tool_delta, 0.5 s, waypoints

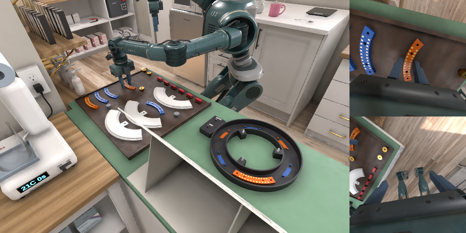R -118 325 1148, 0 100 0, -4 0 100, 110. L -281 536 896, 0 100 1, 74 0 67, 30. Base. Camera 559, -3 65 76, 100 5 0

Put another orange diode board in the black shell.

L500500496500500500480 B500500500
